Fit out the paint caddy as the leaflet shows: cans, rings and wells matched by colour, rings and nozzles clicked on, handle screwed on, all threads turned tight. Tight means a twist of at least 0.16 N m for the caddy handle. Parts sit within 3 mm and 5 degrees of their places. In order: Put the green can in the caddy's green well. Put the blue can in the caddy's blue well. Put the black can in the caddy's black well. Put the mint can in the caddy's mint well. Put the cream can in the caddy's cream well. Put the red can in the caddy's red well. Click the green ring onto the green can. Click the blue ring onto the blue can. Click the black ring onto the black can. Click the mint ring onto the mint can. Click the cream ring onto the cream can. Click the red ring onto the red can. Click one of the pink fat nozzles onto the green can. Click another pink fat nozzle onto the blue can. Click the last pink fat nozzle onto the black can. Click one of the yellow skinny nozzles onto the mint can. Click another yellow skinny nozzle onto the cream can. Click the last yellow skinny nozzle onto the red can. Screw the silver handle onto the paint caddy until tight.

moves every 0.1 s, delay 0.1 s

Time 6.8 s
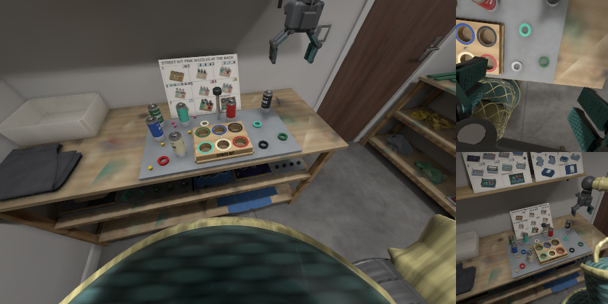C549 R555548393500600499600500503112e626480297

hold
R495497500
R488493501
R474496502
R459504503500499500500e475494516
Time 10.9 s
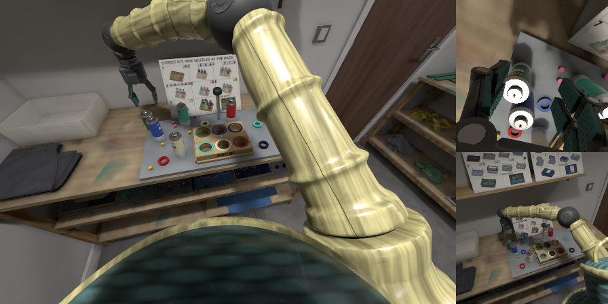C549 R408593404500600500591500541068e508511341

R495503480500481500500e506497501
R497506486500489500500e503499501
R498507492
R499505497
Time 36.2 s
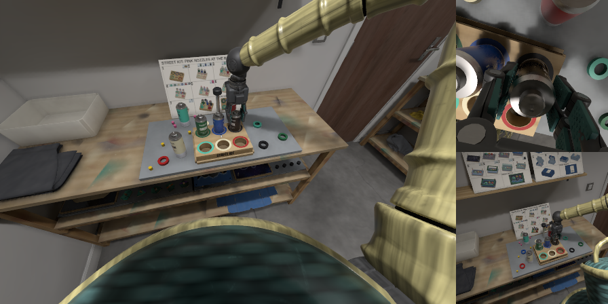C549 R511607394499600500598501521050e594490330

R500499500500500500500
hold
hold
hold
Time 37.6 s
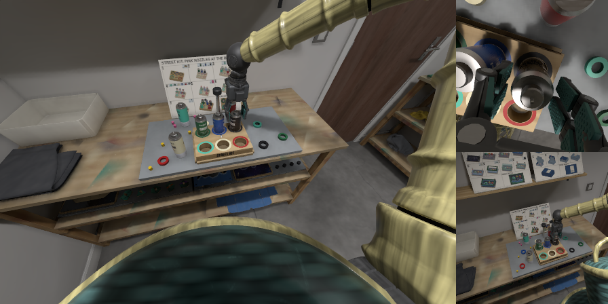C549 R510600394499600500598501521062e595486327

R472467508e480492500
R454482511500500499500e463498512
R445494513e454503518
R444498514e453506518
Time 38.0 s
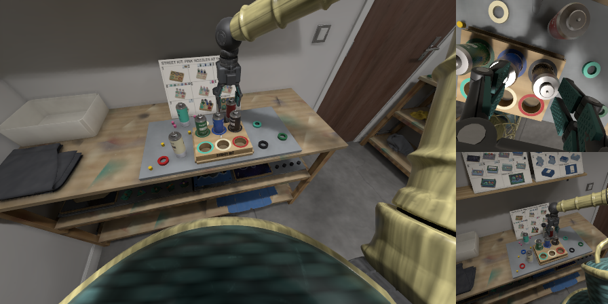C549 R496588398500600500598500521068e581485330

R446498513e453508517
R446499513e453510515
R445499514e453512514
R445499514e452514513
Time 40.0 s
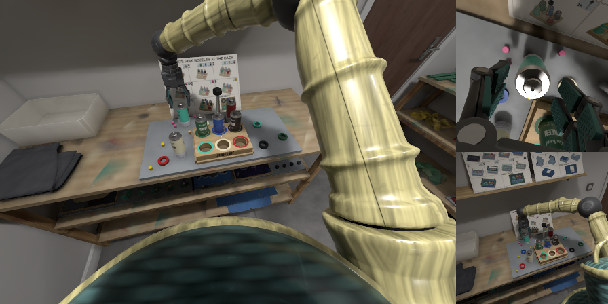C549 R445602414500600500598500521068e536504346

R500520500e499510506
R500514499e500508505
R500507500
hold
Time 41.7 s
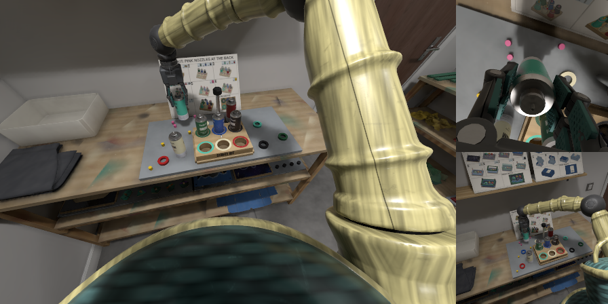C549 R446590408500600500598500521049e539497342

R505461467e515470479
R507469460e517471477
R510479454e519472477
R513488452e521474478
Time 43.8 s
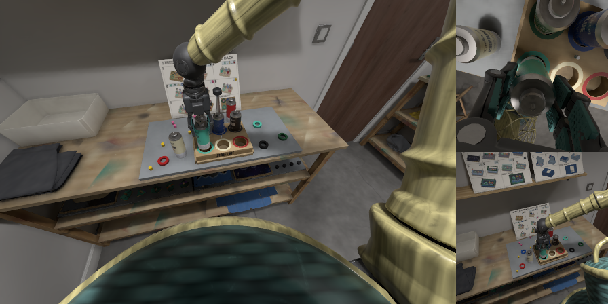C549 R477596361500600500598500521049e570474321

R502507500
R501507499
R500509499
R500510500
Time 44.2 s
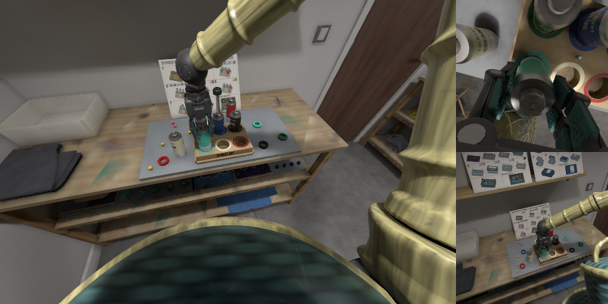C549 R478600361500600500598500520049e569475322

R500512500e497506507
R500513500
R499512500
R499510499
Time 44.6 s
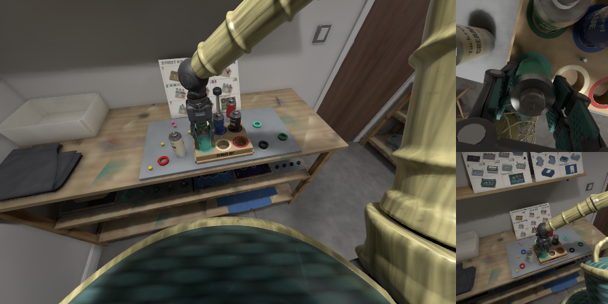C549 R478606361500600500598500520049e567477324

R500506499
hold
hold
R500499500
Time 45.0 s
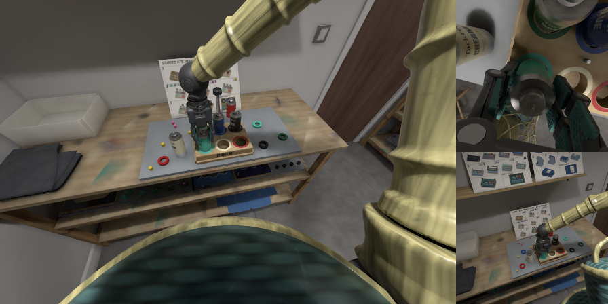C549 R478607362500600500598500520049e566477325

hold
hold
hold
R500500500500500500512
hold
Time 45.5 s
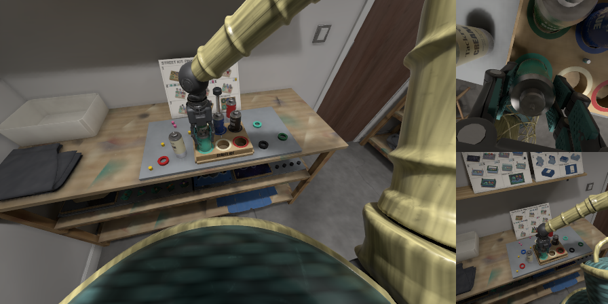C549 R478607361500600500598500520050e566477325

hold
hold
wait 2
R500492499
R499481499
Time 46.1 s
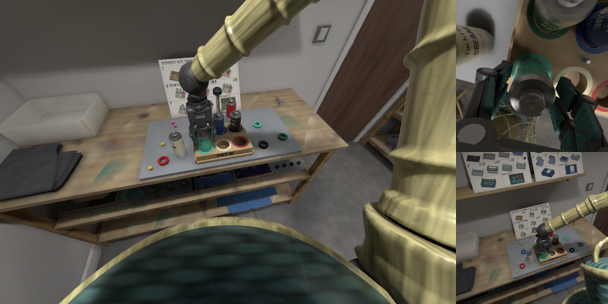C549 R478606361500600500598500520061e567476324

R494468499
R486461500500500500506e503492490
R472466500e490495495
R460475499e474498500
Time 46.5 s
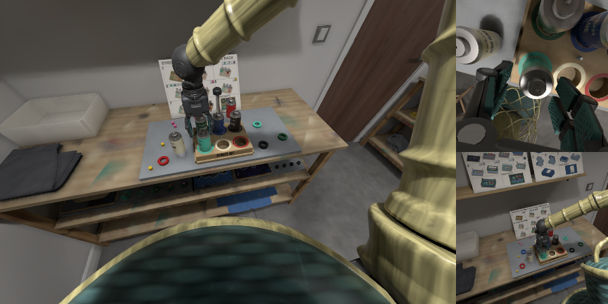C549 R473592361500600500598500520067e566473320

R452488498e463501504
R451498498e459505507
R460510499e464508509
R472518500
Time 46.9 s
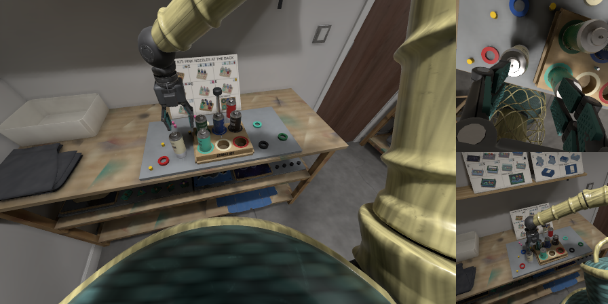C549 R454588361501600500598499520067e550475322

R485518500
R494514500
R499508499
hold
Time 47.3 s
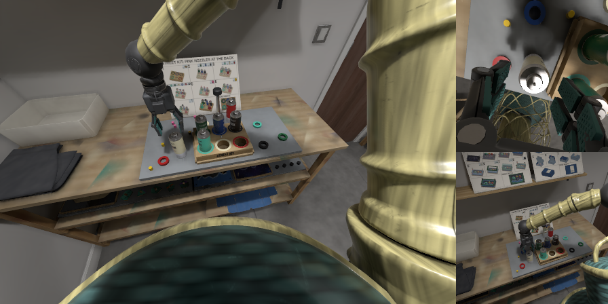C549 R448595361500600500598500520067e545477324

hold
hold
R503509500
R505519499
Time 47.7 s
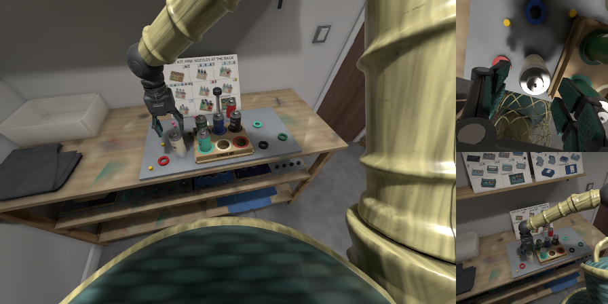C549 R448597361500600500598500520067e545477325

R504525499e496509508
R501525499
R500520500
R500514500
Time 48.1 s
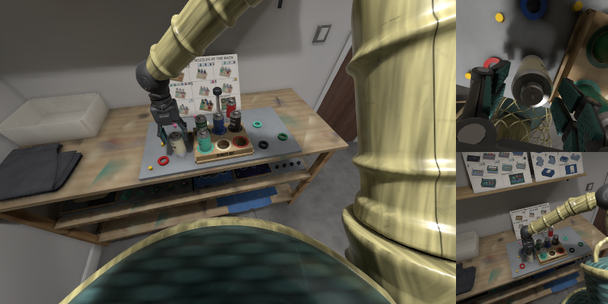C549 R449607360500600500598500520067e542480328

R500507499
hold
hold
R500500500500500500472
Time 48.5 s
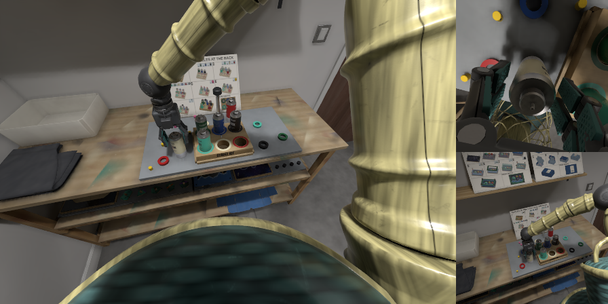C549 R449609360500600500598500520067e541481328

hold
hold
hold
hold
hold
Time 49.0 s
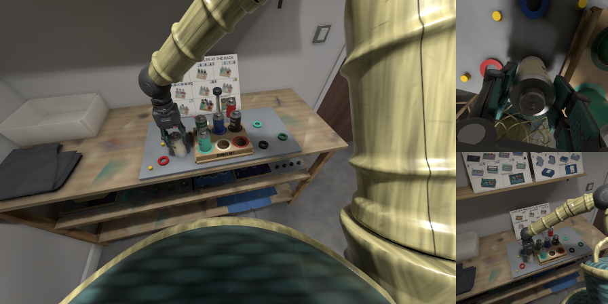C549 R449609360500600500598500520050e541481328

R500489500
R500476500
R501461500e516488490
R503452500e521487488
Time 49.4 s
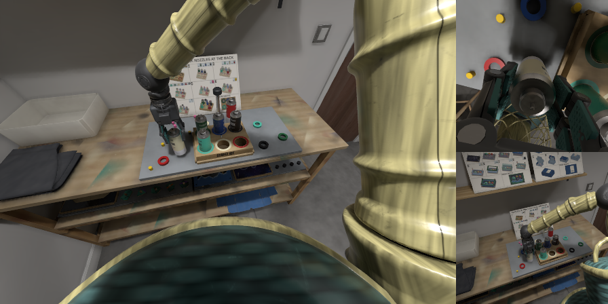C549 R450600360500600500598500520050e545478325

R509447501e525484485
R516448501e528484484
R525452503e534486484
R535459504e539489485
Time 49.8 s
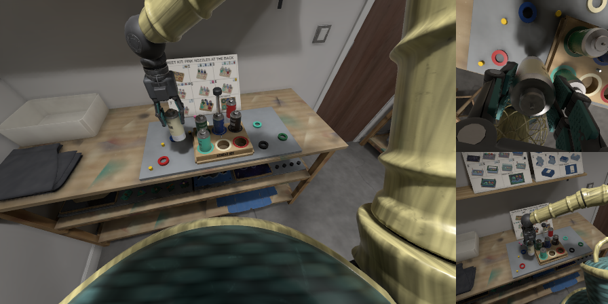C549 R456578361500600500598500520050e558471318

R543467505e544491485
R548475505e545494486
R552484506e546498487
R553493506e545501488
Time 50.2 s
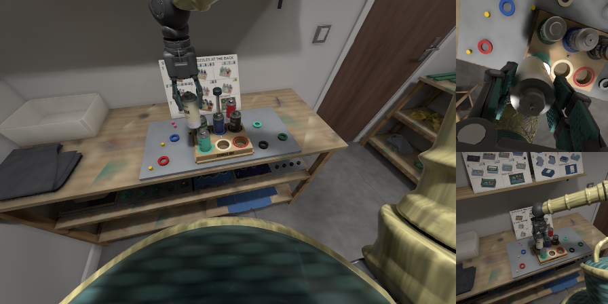C549 R476567363499600500598501521050e578468312

R550509506e540505493
R544524505e532509499
R530539504e518511507
R517547502e505511513
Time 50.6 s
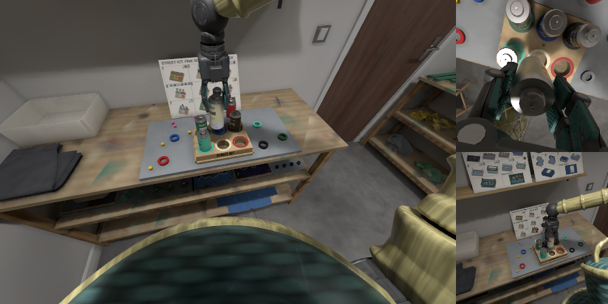C549 R495576365499600500598501521050e591472311

R507546500e495510516
R501539499e492508515
R500528499e492506511
R500518500e495504507
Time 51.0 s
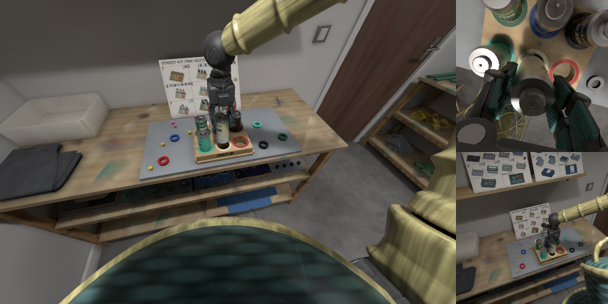C549 R497593365500600500598500520050e589476317

R500508500e498503503
hold
hold
hold
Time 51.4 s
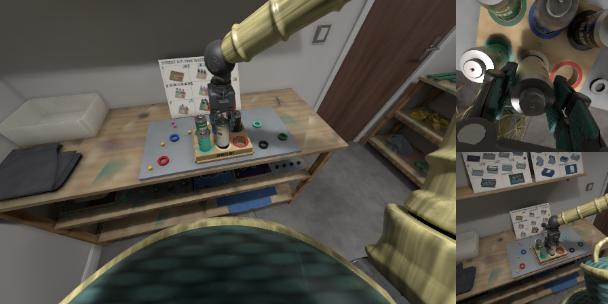C549 R497595366500600500598500520050e588476318

R500504499
R501507499
R501508499
R500507500
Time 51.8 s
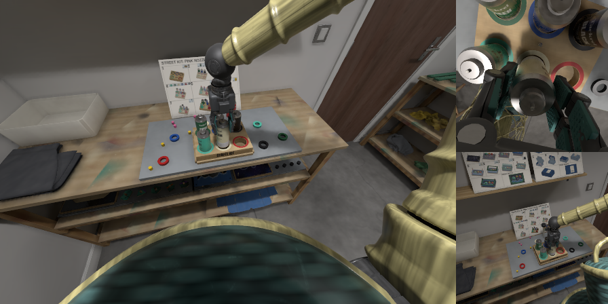C549 R497598365500600500598500520050e588477319

R500508500
R500510500
R500512500
R500513500e497505507
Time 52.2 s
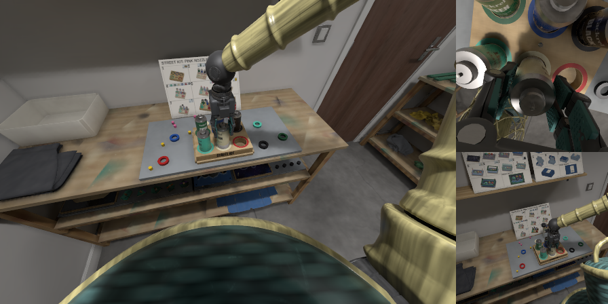C549 R497603365500600500598500520050e586478321

R499512500e498505507
R500510499e497503505
R500505499e498501502
hold
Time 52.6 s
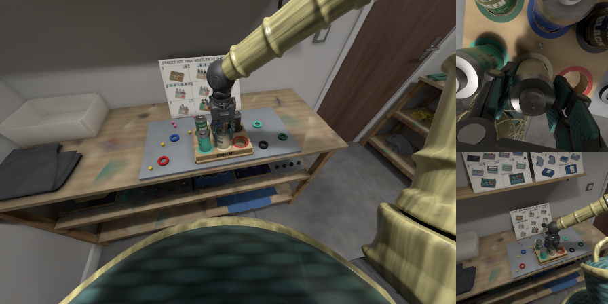C549 R497607365500600500598500520050e585479323

hold
R500500500500500500500
hold
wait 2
R500499500
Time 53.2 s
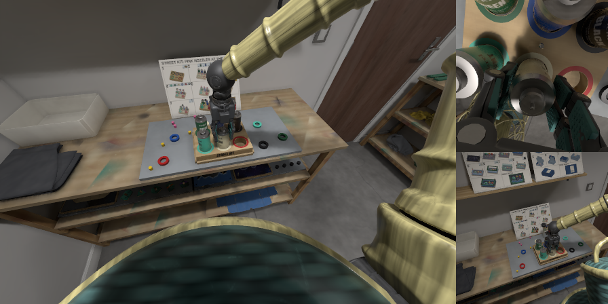C549 R497607365500600500598500520050e585479323

hold
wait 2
R500499500500500500512
R500500500
hold
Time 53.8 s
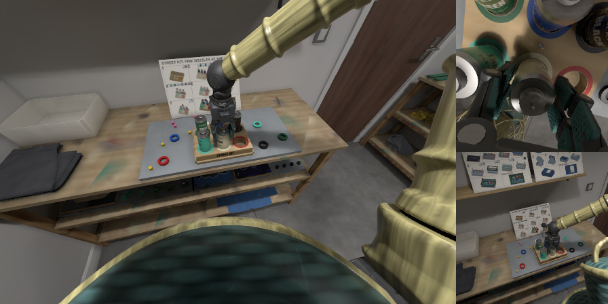C549 R497607366500600500598500520062e585479323

hold
hold
hold
R499491499
R499481500
